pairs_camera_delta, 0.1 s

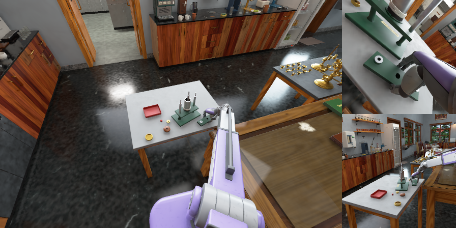R 300 38 1164, 0 65 76, -56 -63 54, 46, tips 15 16 122, 23 77 123, 6 77 123, -8 29 64, -17 31 57. Base. Head -12 49. Camera 920, 0 -66 -76

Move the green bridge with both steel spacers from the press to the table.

position x=+0 y=+2 z=+1 rotation rx=-0.1 ry=-0.1 rz=+0.0 grip=-4 thumb thumb_x=+0 thumb_y=-1 thumb_z=+0 index index_x=+0 index_y=+1 index_z=+0 middle middle_x=+0 middle_y=+1 middle_z=+0 ring ring_x=+0 ring_y=+0 ring_z=+1 little little_x=+0 little_y=+0 little_z=+1 | base forward=+0 left=+0 turn_left=+0.0
